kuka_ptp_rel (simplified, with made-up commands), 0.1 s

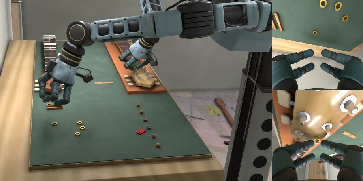R joints 101 2 -116 101 -99 91 -117, 419 -41 63, 31 -43 -85, 82 57 0, 13, tips 19 -15 109, 19 15 109, -19 14 109, -19 -14 108. L joints 94 37 -111 57 -97 56 138, 693 353 90, 42 16 -89, -37 93 -1, 15, tips 19 15 110, 19 -16 110, -19 -15 109, -19 15 109. Torso joints 720. Base. Camera 580 1346 574, -12 -91 -40, -99 10 7

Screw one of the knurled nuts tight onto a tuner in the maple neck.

R: PTP_REL {A1 1.06, A2 1.73, A3 -1.01, A4 3.18, A5 -3.74, A6 -3.32, A7 -5.16}
L: PTP_REL {A1 -0.03, A2 0.00, A3 0.01, A4 -0.06, A5 0.03, A6 -0.02, A7 -0.06}
